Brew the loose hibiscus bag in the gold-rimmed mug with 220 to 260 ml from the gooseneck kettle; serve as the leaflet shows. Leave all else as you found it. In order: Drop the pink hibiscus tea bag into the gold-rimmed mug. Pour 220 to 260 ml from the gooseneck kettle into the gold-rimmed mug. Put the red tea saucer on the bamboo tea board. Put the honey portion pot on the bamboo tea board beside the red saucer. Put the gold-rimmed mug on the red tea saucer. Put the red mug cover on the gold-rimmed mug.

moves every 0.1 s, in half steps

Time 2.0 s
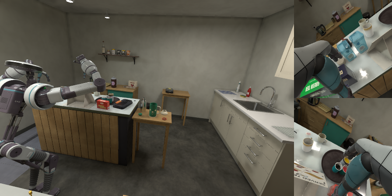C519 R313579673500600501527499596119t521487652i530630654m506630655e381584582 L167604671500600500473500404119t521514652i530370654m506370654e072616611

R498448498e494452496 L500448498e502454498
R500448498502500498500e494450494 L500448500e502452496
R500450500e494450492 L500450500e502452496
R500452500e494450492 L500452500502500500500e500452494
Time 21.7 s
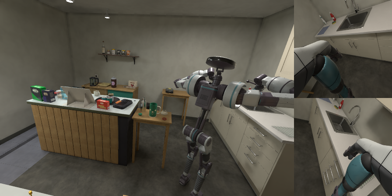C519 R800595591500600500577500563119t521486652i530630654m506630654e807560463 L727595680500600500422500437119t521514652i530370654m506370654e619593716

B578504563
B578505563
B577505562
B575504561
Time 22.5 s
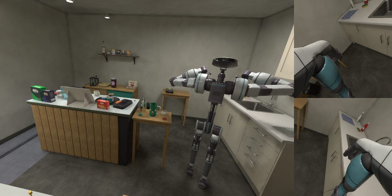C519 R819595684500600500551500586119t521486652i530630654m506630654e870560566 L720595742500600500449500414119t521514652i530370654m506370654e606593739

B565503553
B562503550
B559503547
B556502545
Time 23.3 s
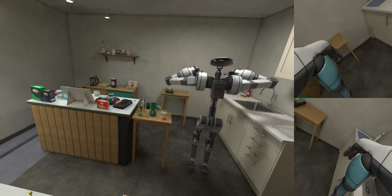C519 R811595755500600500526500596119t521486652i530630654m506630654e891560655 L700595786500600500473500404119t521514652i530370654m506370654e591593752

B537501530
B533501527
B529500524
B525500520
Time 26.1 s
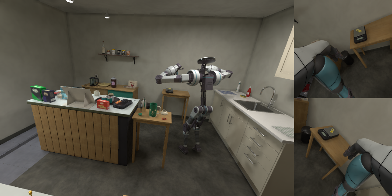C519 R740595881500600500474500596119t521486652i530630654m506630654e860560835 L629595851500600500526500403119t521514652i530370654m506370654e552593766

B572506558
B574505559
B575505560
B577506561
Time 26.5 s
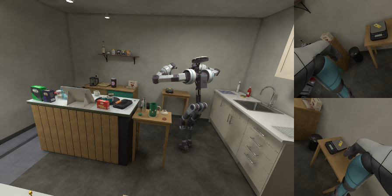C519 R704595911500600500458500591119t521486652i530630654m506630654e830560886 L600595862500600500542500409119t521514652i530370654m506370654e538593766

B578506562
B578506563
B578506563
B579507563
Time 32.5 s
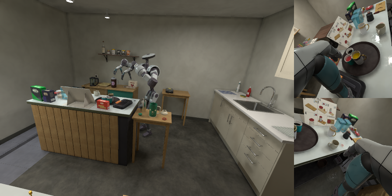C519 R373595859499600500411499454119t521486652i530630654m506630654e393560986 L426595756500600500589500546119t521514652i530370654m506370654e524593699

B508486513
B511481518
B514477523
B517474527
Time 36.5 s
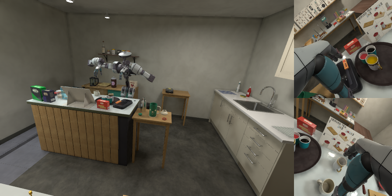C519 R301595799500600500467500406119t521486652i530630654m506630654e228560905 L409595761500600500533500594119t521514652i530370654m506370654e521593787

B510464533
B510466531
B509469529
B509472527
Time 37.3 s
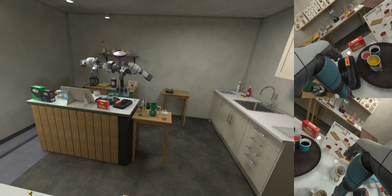C519 R293595785500600500482500402119t521486652i530630654m506630654e205560879 L406595764500600500518500598119t521514652i530370654m506370654e513593807

B503489510
B502494506
B501497503
B500498500
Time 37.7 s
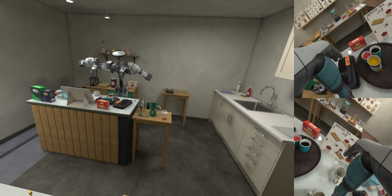C519 R292595783500600500484500401119t521486652i530630654m506630654e202560875 L406595765500600500516500599119t521514652i530370654m506370654e511593810

B500496500
B500492500
B500488500
B500485500
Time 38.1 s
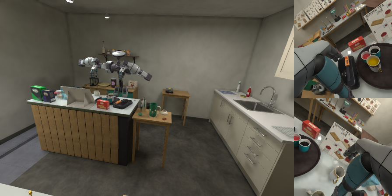C519 R290595784499600499484499401119t521486652i530630654m506630654e200560875 L404595765500600500516500599119t521514652i530370654m506370654e509593810

B500482500
B500479500
B500476499
B500474500
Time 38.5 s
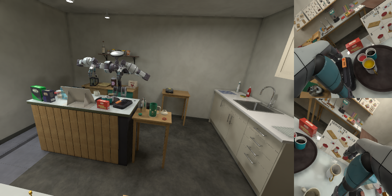C519 R282595785500600500484499401119t521486652i530630654m506630654e191560877 L395595766500600500516500599119t521514652i530370654m506370654e500593811

B500471500
B500469500
B500467499
B500465499
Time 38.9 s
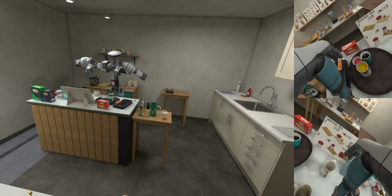C519 R269595787500600500484499401119t521486652i530630654m506630654e179560879 L382595769500600500516500599119t521514652i530370654m506370654e488593813

B500463500
B500462500
B500461500
B500460499
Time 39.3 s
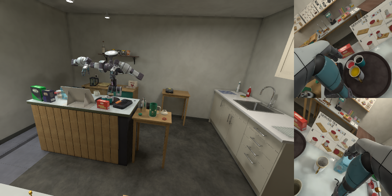C519 R253595790500600500484499401119t521486652i530630654m506630654e163560882 L367595771500600500517500599119t521514652i530370654m506370654e472593816

B500459500
B500459500
B500459500
B500459499
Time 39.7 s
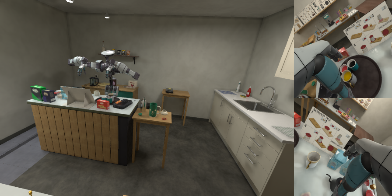C519 R236595793500600500484499401119t521486652i530630654m506630654e146560885 L350595774500600500517500599119t521514652i530370654m506370654e455593818

B500459499
B500460500
B500461500
B500462500
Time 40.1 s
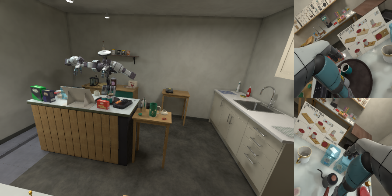C519 R219595796500600499484499401119t521486652i530630654m506630654e130560888 L333595777500600500517500599119t521514652i530370654m506370654e438593821

B500464499
B500465500
B500467500
B500469500
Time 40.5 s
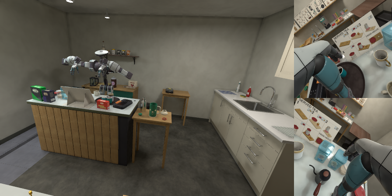C519 R205595798500600499484499401119t521486652i530630654m506630654e115560890 L318595779500600500517500599119t521514652i530370654m506370654e424593823

B500472499
B500474500
B500477500
B500480500
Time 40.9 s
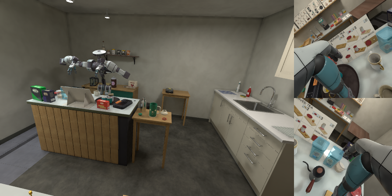C519 R194595800500600499483499401119t521486652i530630654m506630654e104560892 L307595781500600500517500599119t521514652i530370654m506370654e413593825

B500483499
B500486500
B500489500
B500492500
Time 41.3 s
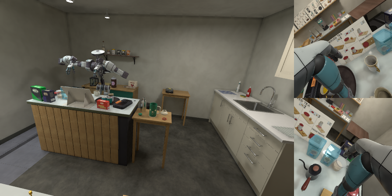C519 R188595801500600499483499401119t521486652i530630654m506630654e098560893 L301595782500600500517500599119t521514652i530370654m506370654e407593826

B500495500
hold
hold
hold
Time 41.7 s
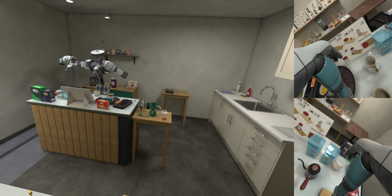C519 R186595801500600499483499401119t521486652i530630654m506630654e097560893 L300595782500600500517500599119t521514652i530370654m506370654e406593826

hold
Li498500500m500515500
Li495500500m500548488
Li493500499m502569459
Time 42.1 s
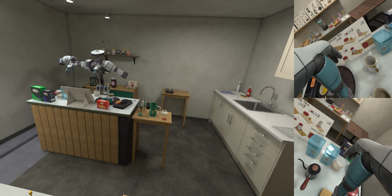C519 R187595801500600499483499401119t521486652i530630654m506630654e097560893 L300595782500600500517500599114t521514652i528371654m506389653e406593826

Li494500499m503557442
Lm503528452
hold
Lm500501493
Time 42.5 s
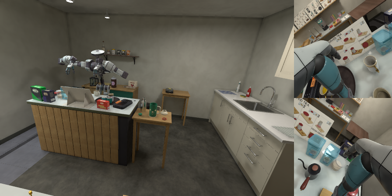C519 R187595801500600499483499401119t521486652i530630654m506630654e097560893 L300595782500600500517500599085t521514652i522371653m509445595e406593826

hold
hold
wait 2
Rt518510503i501507497m500503500
Rt556543498i503521490m500517497
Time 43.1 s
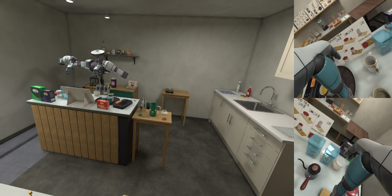C519 R187595801500600499483499401119t531491654i530632653m506632655e097560893 L300595782500600500517500599085t521514652i522371653m508445593e406593826

Rt574580477i506538476m500529493
Rt553606452i506539473m500544482
Rt506601442m501537479
Rt478567460i502512488m501527480
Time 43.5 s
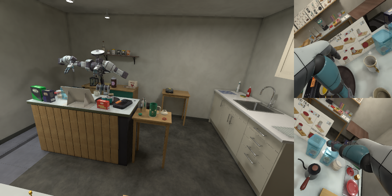C519 R187595801500600500483499401047t596607602i536671627m506679636e097560893 L300595782500600500517500599085t521514652i522371653m508445593e406593826

Rt477530483m501511490
Rt487509497i500497502m500501499
Rt498500501i499471513m500478514
Rt503496503i497445509m500447519
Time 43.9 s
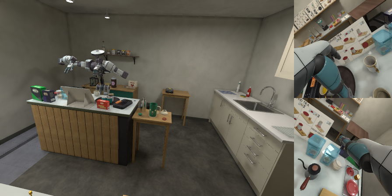C519 R187595801500600499483499401019t578624594i536653640m507673639e097560893 L300595782500600500517500599085t521514652i522371653m508445593e406593826

Rt503495504i497440497m500435508
Rt505495502i498463490m500447497
Rt503497502m500472493
Ri500494496m500488496
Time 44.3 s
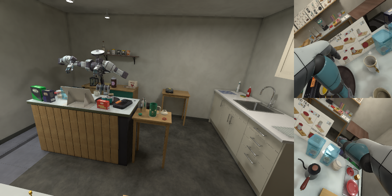C519 R187595801500600499483499401000t583619598i533604632m507610641e097560893 L300595782500600500517500599085t521514652i522371653m508445593e406593826

Rm500494496
hold
hold
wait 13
L492514504500506500500t500499500i499505501
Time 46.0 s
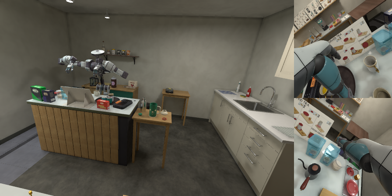C519 R187595801500600499483499401000t583618599i533600629m507605637e097560893 L300595782500600500517500599085t521514652i522371653m508445593e406593826

L482530509500512500500t500496501i499511502
L465556516500520500500t500493501i500514502
L453574520500528500500t500491501i500513501
L445588524500534500500t500489500i500512500
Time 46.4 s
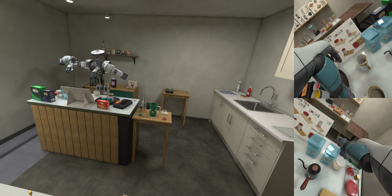C519 R187595801500600500483499401000t583618599i533600629m507605637e097560893 L292607785501600500533500594069t522505653i521387655m508445593e405598827

L441592525500536500500t500489500i500511500
L441596527500538502500t499489500i500511494
L441596527500538502500t500489500
L441596527500538502500t500490499i501504493
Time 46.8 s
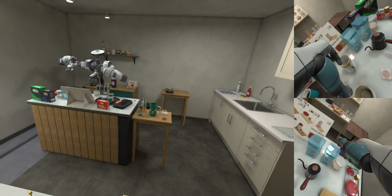C519 R187595801500600499483499401000t583618599i533600629m507605637e097560893 L280627791501600500557500582049t521492653i521400649m508445593e403609829

L439596527500536502500t501490492i501502495e484548507
L441596525500536502500t501493496i500503498
L441596525500538502500t500490501i501511496m500500497
L441596525500538502500t499503503i500500499m500500499
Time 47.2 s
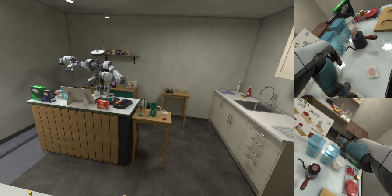C519 R187595801500600499483499401000t583618599i533600629m507605637e097560893 L268647796501600500576500564034t522481651i523407645m508445592e398619830

L441594525500536502500t500500495m500500501
L443592523500534500500t500497496i500499501m500500501
L449586522500532500500t500487495i501510498m500500496
L461566516500526502500t500501497i500499500m500501500
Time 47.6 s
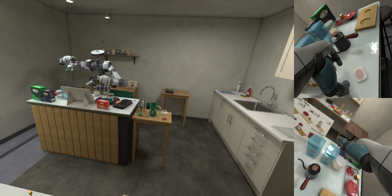C519 R187595801500600499483499401000t583618599i533600629m507605637e097560893 L256666801501600500589499545027t522475646i523410644m508445590e391630830

L475544511500518502500t500505496i499495500m500500501
L488522505i499492501
Lt500503499
hold
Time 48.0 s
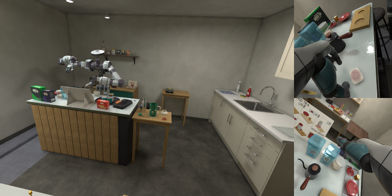C519 R187595801500600499483499401000t583618599i533600629m507605637e097560893 L254670802500600500592500539038t522482643i522402645m508446593e389632830

hold
L498508504500498500500
L494516510500496500500
L489528516500494500500
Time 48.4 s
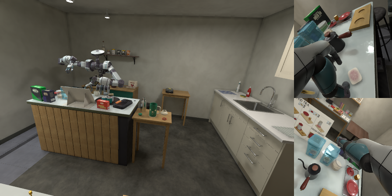C519 R187595801500600500483500401000t583618599i533600629m507605637e097560893 L253672803500600500591500541038t522482643i522402645m508446593e389634831

L487536515500494500500
L491544514500494500500
L494544508e499516514
L498544504
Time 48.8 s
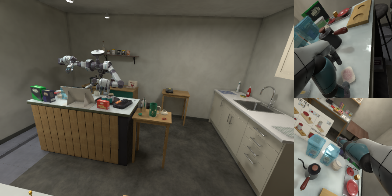C519 R187595801500600499483499401000t583618599i533600629m507605637e097560893 L251681805500600500590500544038t522482643i522402645m508446593e387639834

L500538500
L500534500
L500524500
L500516500
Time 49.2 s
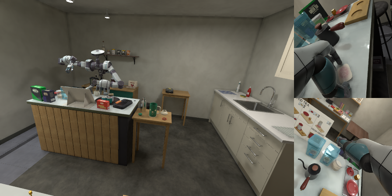C519 R187595801500600499483499401000t583618599i533600629m507605637e097560893 L252686805500600500590500544039t522483643i522402645m508446593e387640835

L500516500
hold
hold
L500520500t502497497i501502497
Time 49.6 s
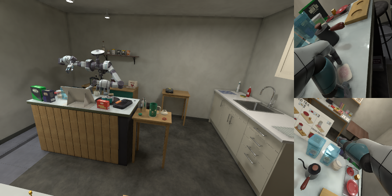C519 R187595802500600500483499401000t583618599i533600629m507605637e097560893 L251686805501600500590499544039t522483643i522402644m508446593e387641835

L500526500t502495492i501505492
L500528498t501490498i501510498m500500498
L500526498t502483496i502517496m500501496
Lt502483496i502516496
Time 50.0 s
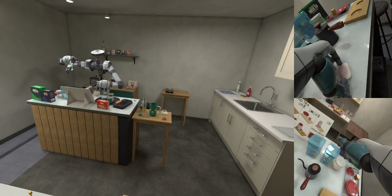C519 R187595802500600499483499401000t583618599i533600629m507605637e097560894 L251688805500600500590500544021t522471636i525413638m508446590e387641836

L504522500t502489496i501510496m500500496
Lt502495496i501504496m500500496
Lt501500499i500500499m500500496
L502510500500500500500t501501500i500498501m500500496
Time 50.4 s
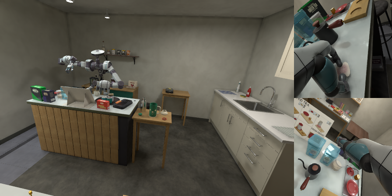C519 R187595801500600500483499401000t583618599i533600629m507605637e097560893 L251690805500600500590500544010t524464631i526420633m508446585e387642837

L500506500t500501501i500499502m500500496
L502502500m500499498
Lm500499501
Lt500500501m500500503
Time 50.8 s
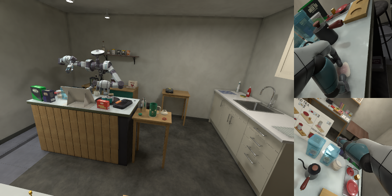C519 R187595801500600499483499401000t583618599i533600629m507605637e097560893 L251690805500600500590500544012t524465632i526419634m508445583e387642837

Lm500500504
L500504500m500500503
L500500500m500500503
L500494500
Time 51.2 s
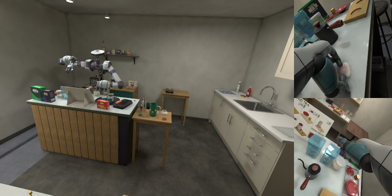C519 R187595801500600499483499401000t583618599i533600629m507605637e097560893 L251689805500600500590500544012t524465633i526419635m508446588e387642837

L500480498m500500502
L502464496
L505446484500504500500m500500501
L507434472500506500500m500500501
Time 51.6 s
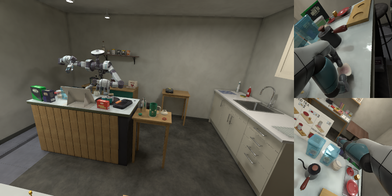C519 R187595801500600499483499401000t583618599i533600629m507605637e097560893 L252680803500600500590501543012t524465633i526418635m508446589e388639834

L512426452500510500500
L517424437502512498500
L519420425502512498500
L522422421502514500500
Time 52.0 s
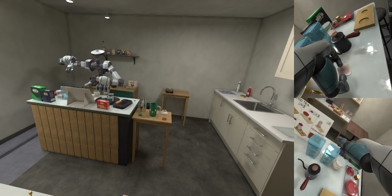C519 R187595801500600499483499401000t583618599i533600629m507605637e097560893 L255664790500600500594500535012t524464633i526418635m508445590e389628827

L524424419500514500500
L524426419500512500500
L526434415500512498500m500500501
L528448409502514498500
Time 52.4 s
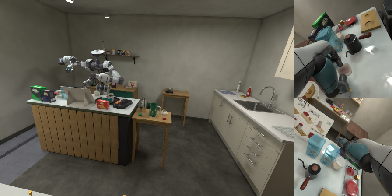C519 R187595801500600499483499401000t583618599i533600629m507605637e097560893 L261649773500600500597500526012t524464633i526418635m508446590e388619820

L530466405500512500500
L530482409500510500500e489478479
L525496429500508498500
L516502453500506498500
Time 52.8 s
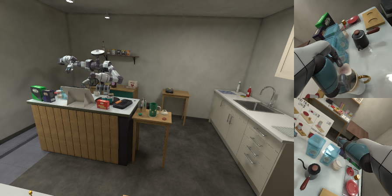C519 R187595801500600499483499401000t583618599i533600629m507605637e097560893 L266646756500600500598500519012t524464633i526418635m508446590e386614816

L507504478
hold
L500500500498500500500
hold
